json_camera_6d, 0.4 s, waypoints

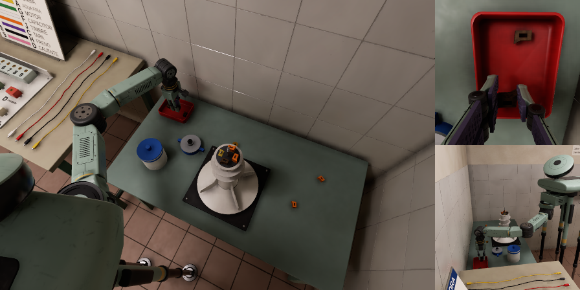R -208 -198 1215, 3 47 88, 40 -81 42, 23. Base. Camera 1029, -3 -47 -88
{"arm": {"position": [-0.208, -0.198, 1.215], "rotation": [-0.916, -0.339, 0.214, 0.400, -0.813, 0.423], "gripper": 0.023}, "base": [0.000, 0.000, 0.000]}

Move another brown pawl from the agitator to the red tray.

{"arm": {"position": [-0.203, -0.183, 1.248], "rotation": [-0.916, -0.338, 0.214, 0.399, -0.814, 0.423], "gripper": 0.014}, "base": [0.000, 0.000, 0.000]}
